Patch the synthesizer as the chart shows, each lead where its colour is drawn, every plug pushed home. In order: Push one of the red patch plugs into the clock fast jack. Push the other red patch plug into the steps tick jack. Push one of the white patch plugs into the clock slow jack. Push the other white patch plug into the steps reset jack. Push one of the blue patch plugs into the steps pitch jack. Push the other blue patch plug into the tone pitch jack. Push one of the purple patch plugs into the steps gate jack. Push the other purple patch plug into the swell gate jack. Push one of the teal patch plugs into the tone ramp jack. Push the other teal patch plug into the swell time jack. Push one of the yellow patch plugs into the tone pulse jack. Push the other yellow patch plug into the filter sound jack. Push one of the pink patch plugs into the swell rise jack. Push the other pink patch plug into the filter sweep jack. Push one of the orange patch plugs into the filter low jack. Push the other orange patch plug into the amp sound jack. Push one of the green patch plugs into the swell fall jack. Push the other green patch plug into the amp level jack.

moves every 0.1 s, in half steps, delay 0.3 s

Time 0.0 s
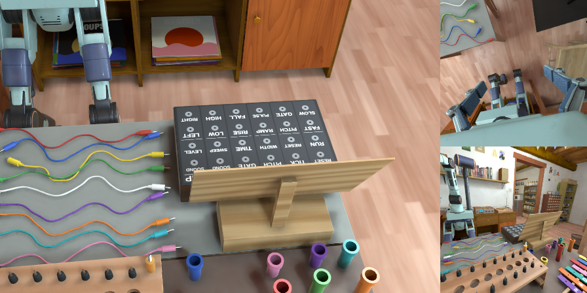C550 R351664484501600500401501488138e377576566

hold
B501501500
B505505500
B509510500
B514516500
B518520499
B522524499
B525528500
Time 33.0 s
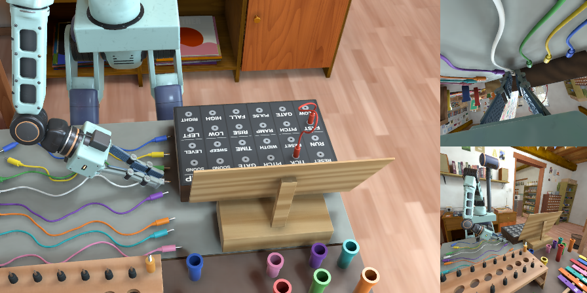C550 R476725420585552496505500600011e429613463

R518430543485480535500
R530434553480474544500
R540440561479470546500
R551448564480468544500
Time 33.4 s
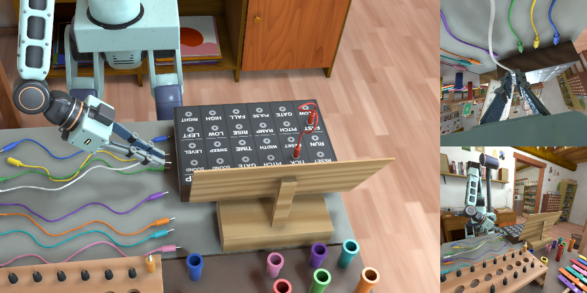C550 R477711424577564499497506600011e435599474

R562456563481468540500
R570464559482470536500
R576472559484470531500
R582478559485470527500
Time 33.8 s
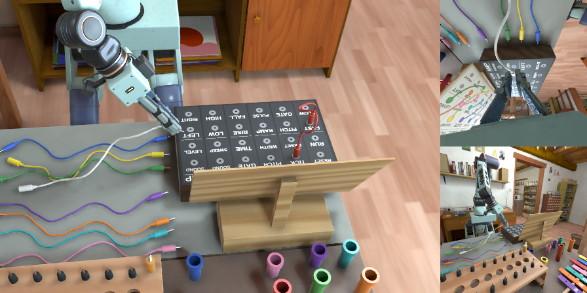C550 R487699438551586501471517594011e447582500

R585484556487470523500
R588488553488470519500
R591492551489470515500
R591498549488470513500
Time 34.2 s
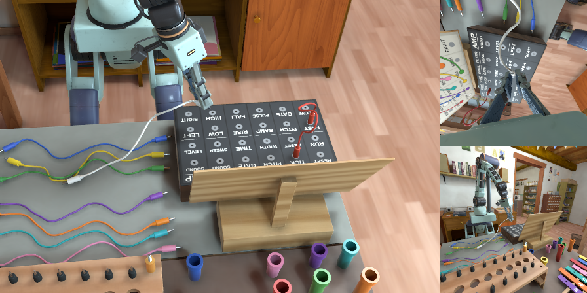C550 R504693451530595499446518582011e451577517

R593504546486470512500
R593508544486470512500
R594512542483470514500
R592516535479468512500
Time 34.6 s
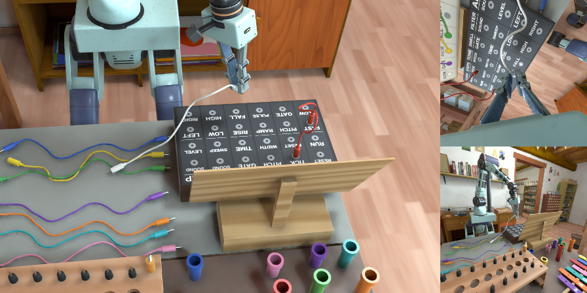C550 R523692462518598494427517566011e457577519

R597522532474466515500
R590528526471464520500
R583534517466464523500
R567534508464466522500
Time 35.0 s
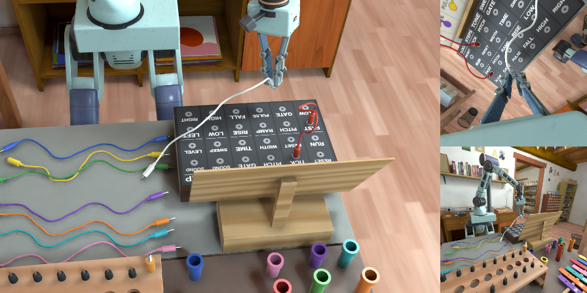C550 R544695471510598484412516544011e468580517

R549530503464470522500
R534524498469476518500
R520518496479484512500
R506508494487492507500
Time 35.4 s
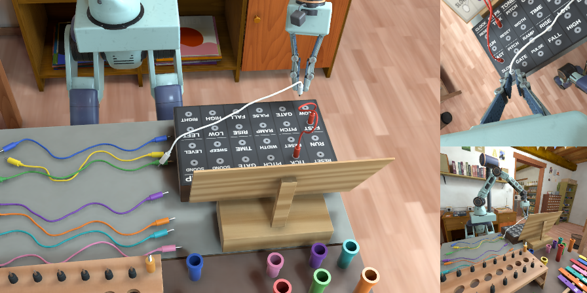C550 R560702474500592461402507516011e487588519

R501504498
hold
hold
hold
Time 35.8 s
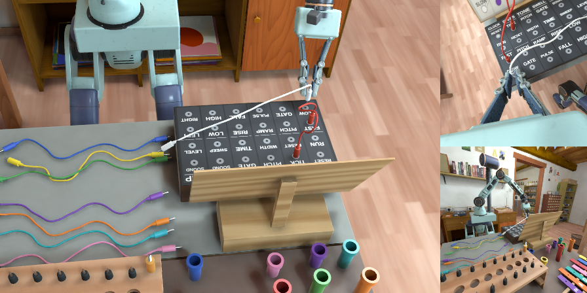C550 R564705473497585448400500506011e497593523

R500504500
R500508500
R500514500
R502516501
R500514500
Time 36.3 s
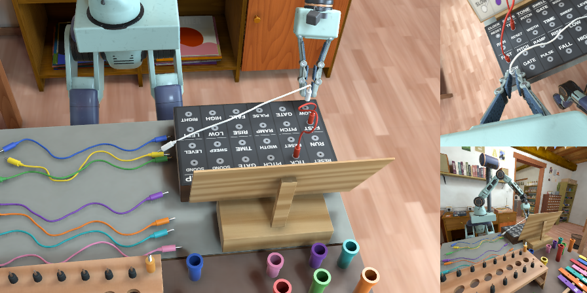C550 R564706473497586448400500506011e497593523

R500510500
R500508500
R500506500
hold
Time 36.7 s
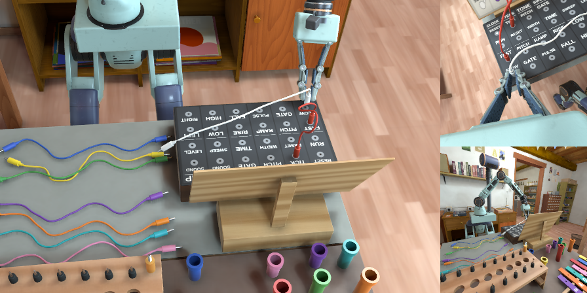C550 R564709473497586448400500506011e498595523

hold
R500508500
R500514500
R500522500
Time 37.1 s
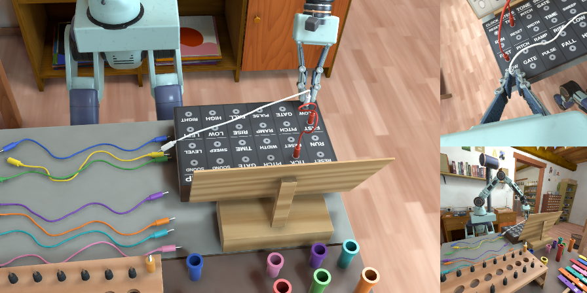C550 R564710473497585448400500506011e499595523

R500528500
R500528500
R500532500
hold
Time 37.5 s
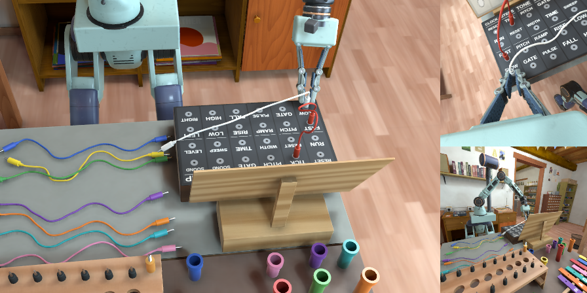C550 R564711473497585447400500506011e500596523

hold
hold
hold
R500512500
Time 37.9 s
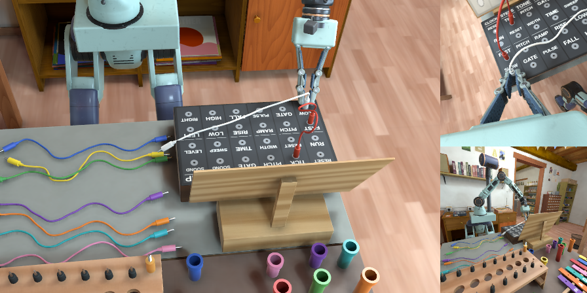C550 R564712473497584447400500506011e501596524

R500502500504500501510
R500500500502500501509
hold
hold
hold
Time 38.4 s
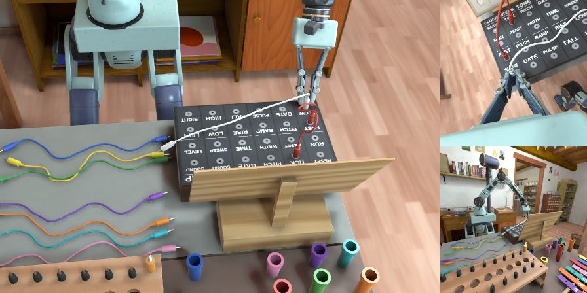C550 R564712473497585447400500506011e500596523

R499492504
R499484510502498501500
R495468517505492504500
R490456520508484507500
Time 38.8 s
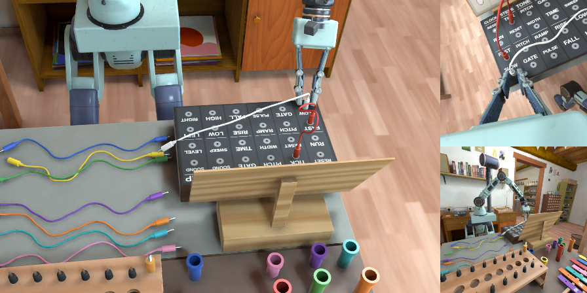C550 R564712473497585448400500506020e500596523

R472446516513474510500
R453446509517464514500
R435454494519458514500
R420466481519456514500
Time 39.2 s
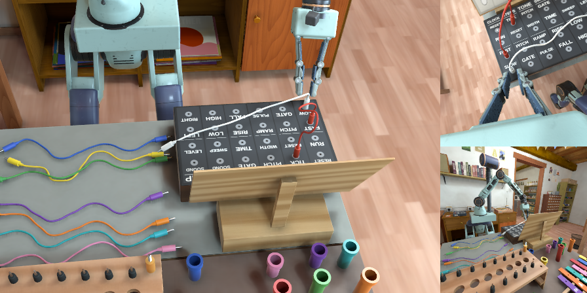C550 R563706476498587450400498499020e495592523

R411478470517458514500
R406486465512462514500
R406494460510464514500
R406500458508464513500
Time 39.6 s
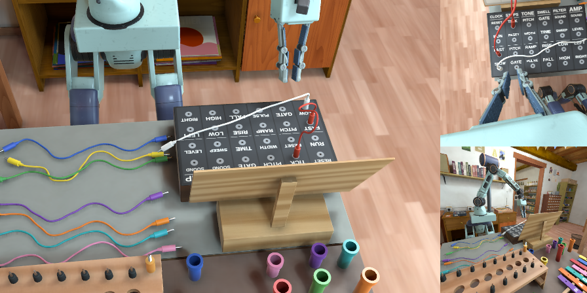C550 R549696476503593462406490469020e477582521

R407504456507466513500
R407508456505464512500
R405510456504462514500
R409512457506460514500
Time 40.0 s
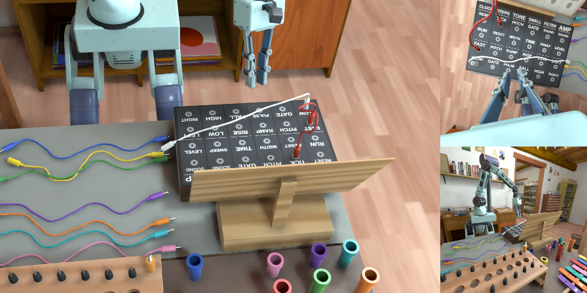C550 R529694467504596471419486443020e462578521

R421514463506462514500
R434514469504464514500
R454510479503472511500
R473508487502482507500
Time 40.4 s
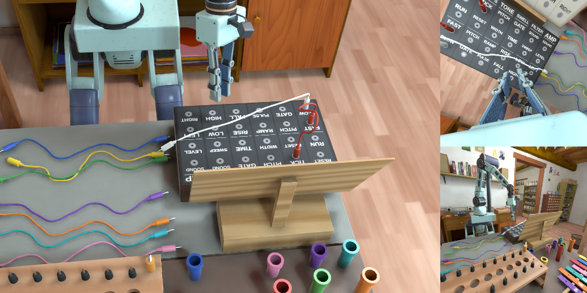C550 R509696458503597476440483422020e455576522

R487504494501490504500
hold
hold
hold
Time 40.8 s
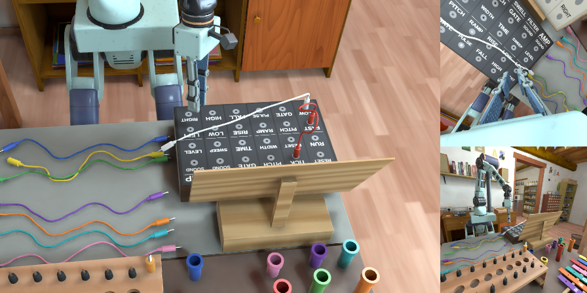C550 R498698453501598479459482411020e453576521

R494502492501496503524
R487504481505490504500
R477508468510480507500
R467512458513472512500
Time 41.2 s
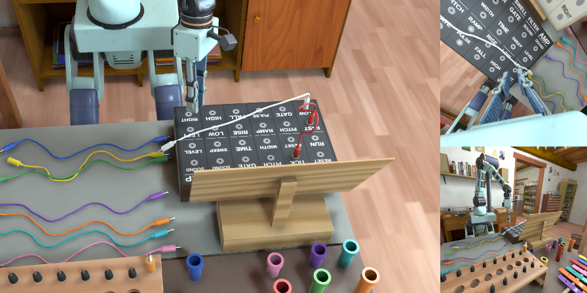C550 R497699453500598479461481410020e453576520

R459522451516464515500
R457530451518460516500
R463532457518462516500
R474530469515468513500
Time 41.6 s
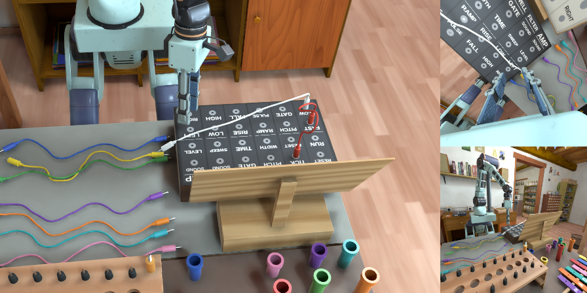C550 R493700446497599486475486404044e455578514

R484522483510476509500
R492514491505484506500
R497506497
R501502498499498502500
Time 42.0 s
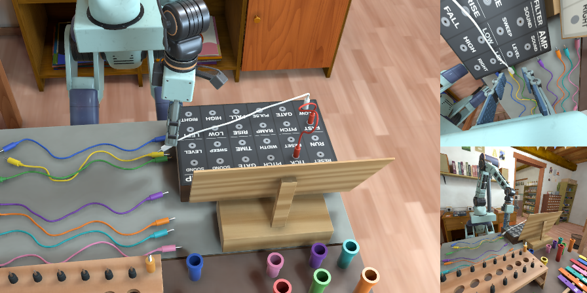C550 R485707437489599498503498400044e458584499

R500500500
hold
hold
hold
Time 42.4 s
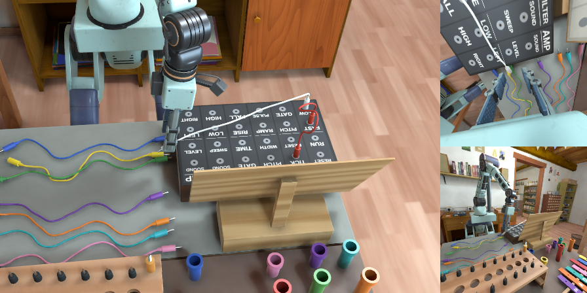C550 R484709436486599499511501401044e459585496

R499504504499500504477
R496510507500498508500
R495516511498496512500
R493522510498494514500
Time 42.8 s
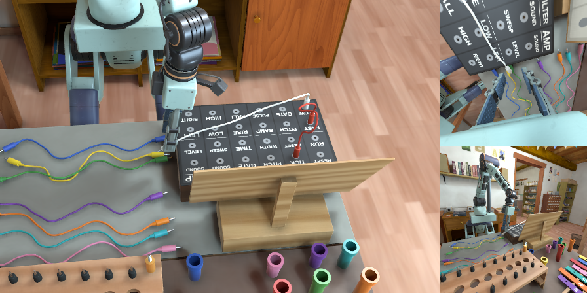C550 R484709436486599499511500401044e459585496

R495526511498494512500
R497530510499496510500e528512492
R502526507
R507520504499500502500
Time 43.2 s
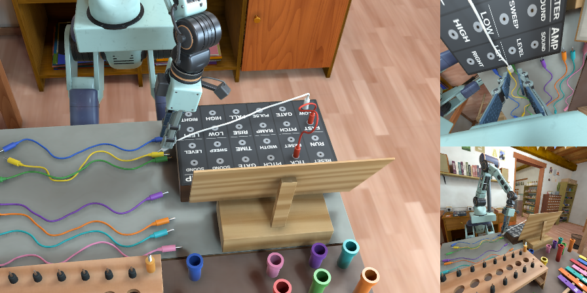C550 R483712438477597497514500401021e462586495

R504514501
R503508499
hold
hold
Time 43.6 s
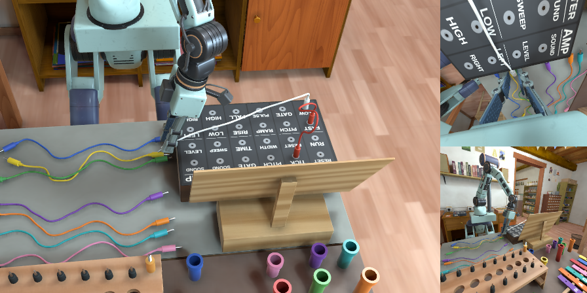C550 R483718440473596497515501401021e466588493

hold
R500500500500500500479
hold
hold
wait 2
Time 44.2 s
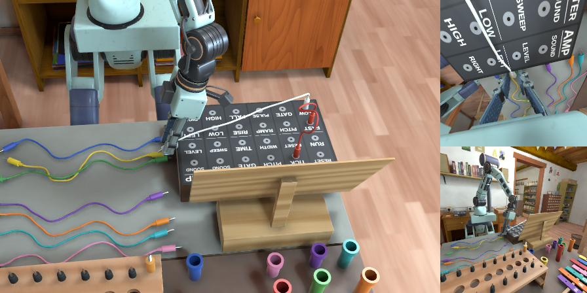C550 R483718439473596496515500401021e467589493

hold
hold
hold
R500494500
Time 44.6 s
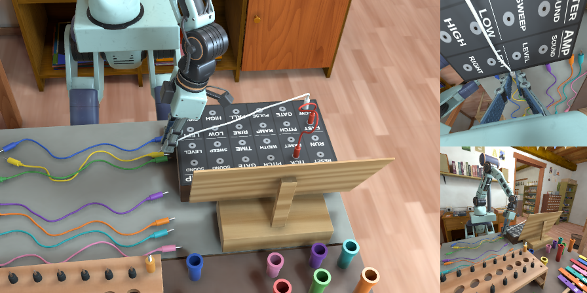C550 R483718439473596496515500401011e467589493

R502486501501500498500
R508470500500502492500
R518452502502504482500
R534438504502506473500
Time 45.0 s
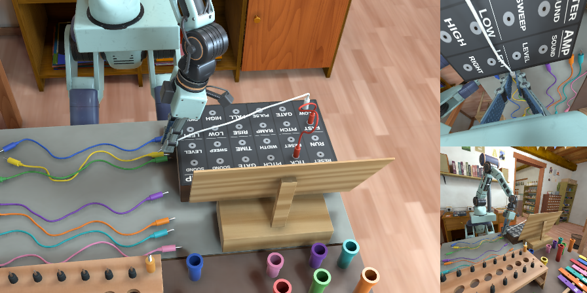C550 R483718439473596496515501401011e467589493

R553434504502506467500
R574440504502508465500
R590452507503508463500
R598466508502508467500
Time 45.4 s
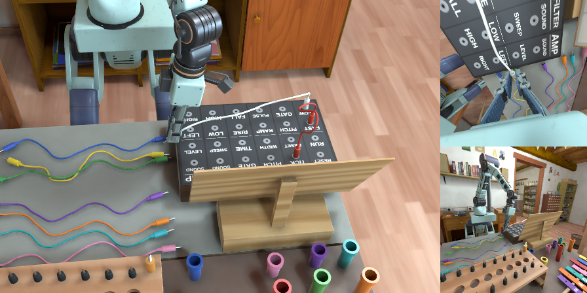C550 R487708440485599498512499401011e460584499

R605476507501506469500
R606488508501506469500
R609498507502506467500
R605508505502506467500
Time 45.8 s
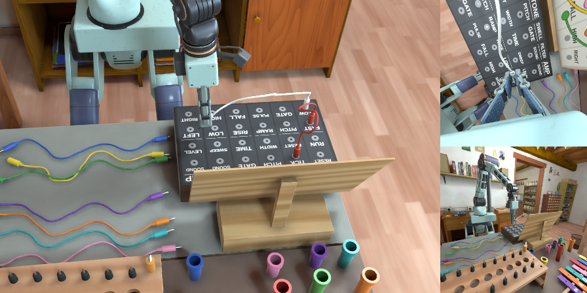C550 R506697441511599499506498400011e456581503

R603520505501508463500
R597530505502508461500
R581536502501506463500
R561534500499506468500
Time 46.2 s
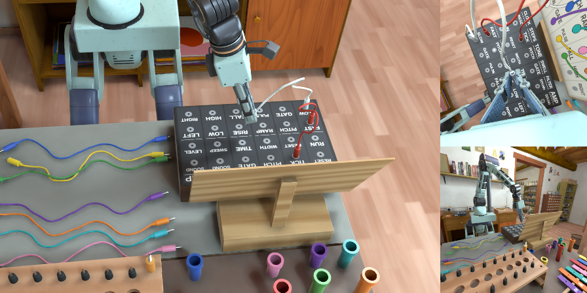C550 R530696443533594499501499400011e458583499

R537526501501504477500
R518514502500502485500
R506508500
hold
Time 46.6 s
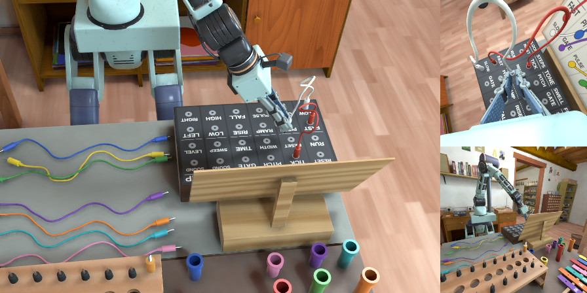C550 R548703443557582498496500400011e456589488

hold
hold
hold
R497504501
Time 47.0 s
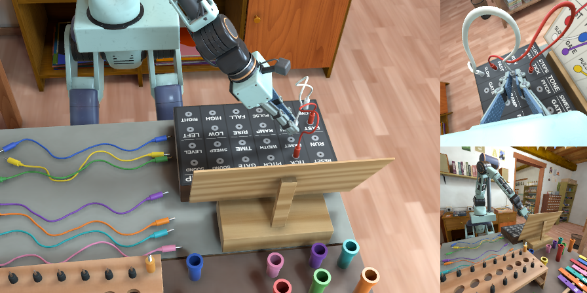C550 R550705444562579497495501400011e453592483

R497508501
R500512500
R500514500
R500514500
R499512502
